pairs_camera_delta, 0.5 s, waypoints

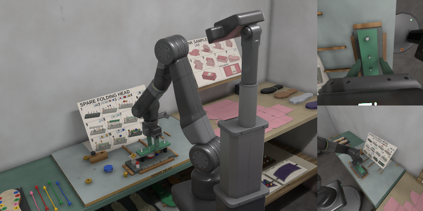R -26 203 1570, 7 92 39, 55 29 -78, 55. Base. Camera 1699, -7 -92 -39

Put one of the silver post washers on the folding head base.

position x=-32 y=-19 z=-19 rotation rx=-0.4 ry=-5.8 rz=-2.0 | base forward=+0 left=+0 turn_left=+0.0
